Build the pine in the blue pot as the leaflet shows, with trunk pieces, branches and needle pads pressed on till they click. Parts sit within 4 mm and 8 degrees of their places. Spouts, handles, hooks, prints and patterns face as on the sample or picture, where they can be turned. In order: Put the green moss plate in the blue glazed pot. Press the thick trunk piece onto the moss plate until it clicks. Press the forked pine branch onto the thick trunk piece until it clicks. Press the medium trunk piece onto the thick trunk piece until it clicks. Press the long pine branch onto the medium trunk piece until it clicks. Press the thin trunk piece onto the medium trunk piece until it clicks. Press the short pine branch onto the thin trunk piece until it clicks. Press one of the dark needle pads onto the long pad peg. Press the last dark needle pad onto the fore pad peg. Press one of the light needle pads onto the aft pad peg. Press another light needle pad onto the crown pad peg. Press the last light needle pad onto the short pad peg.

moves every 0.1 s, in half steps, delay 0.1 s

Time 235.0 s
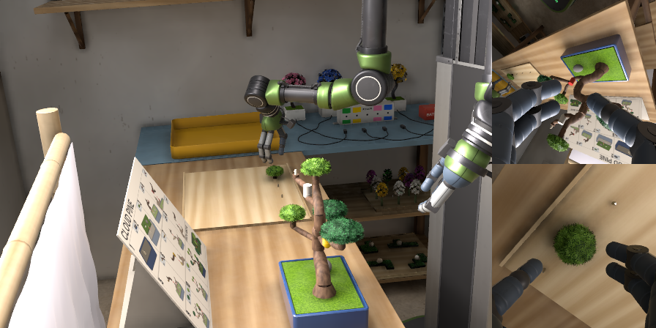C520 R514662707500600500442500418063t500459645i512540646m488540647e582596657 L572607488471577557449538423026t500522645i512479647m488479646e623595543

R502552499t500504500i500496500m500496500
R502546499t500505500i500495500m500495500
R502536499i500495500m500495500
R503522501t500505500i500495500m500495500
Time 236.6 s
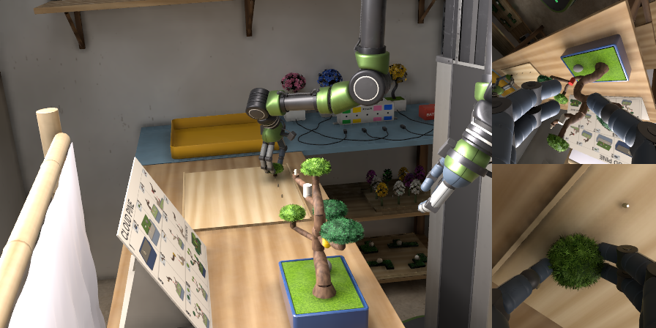C520 R514668707500600500442500418043t500471644i512530646m488531647e582596657 L572607488471577557449538423026t500522645i512479647m488479646e623595543

R501438502
R501456502
hold
hold
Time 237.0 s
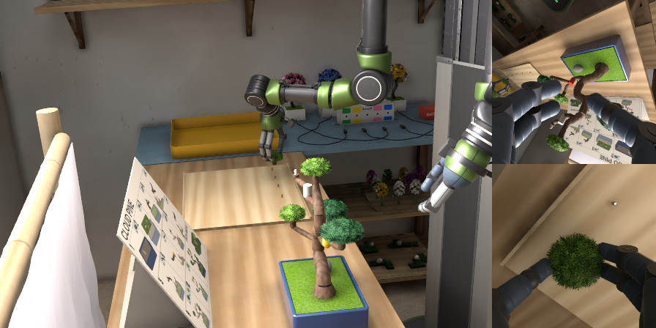C520 R514659707500600500442500418043t500471644i512530646m488531647e582596657 L572607488471577557449538423026t500522645i512479647m488479646e623595543

hold
R488490477496484502500
R475478452494468500500
R460464419490448502500
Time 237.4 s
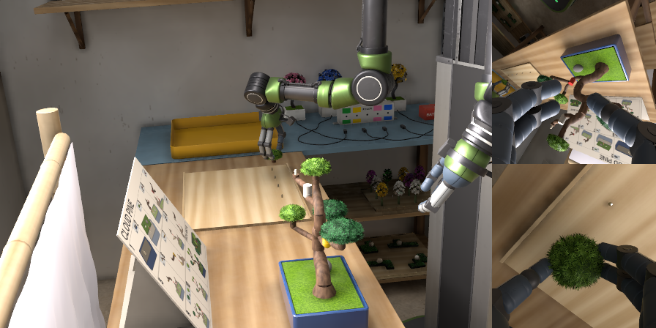C520 R512657702500600498452498413043t500471644i512530646m488531647e583596657 L572607488471577557449538423026t500522645i512479647m488479646e623595543

R452456397490436502500
R451450379488424503500
R454448370488418503500
R462448364487416501500
